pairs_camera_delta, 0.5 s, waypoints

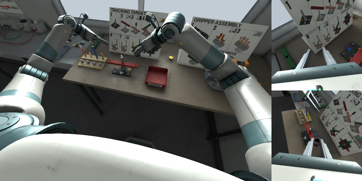R 13 -228 605, -48 3 88, 69 -61 40, 28. L -234 -368 776, 52 -1 85, 67 62 -40, 52. Base. Camera 561, 0 -54 -84

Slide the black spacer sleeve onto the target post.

R: position x=-106 y=-27 z=+15 rotation rx=+0.4 ry=-1.9 rz=-2.7 grip=-10 | base forward=+0 left=+0 turn_left=+0.0
